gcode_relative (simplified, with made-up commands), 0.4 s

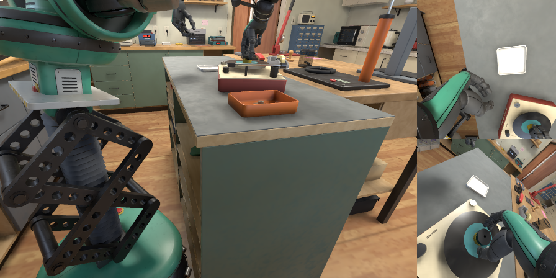R 600 -180 969, -1 0 -100, 63 78 0, 51, tips 15 14 124, 24 80 125, 6 80 125, -10 40 66, -22 39 60. L 587 132 1051, 0 -82 -57, 0 -57 82, 14, tips 15 -32 125, 24 -61 125, 6 -61 125, -10 -40 66, -21 -39 60. Base. Camera -158 -677 1057, 65 60 -47, 69 -73 1

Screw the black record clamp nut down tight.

T1 G91 G1 X0.6 Y1.0 Z0.3 A-0.3 B-0.2 C45.5 S51.1
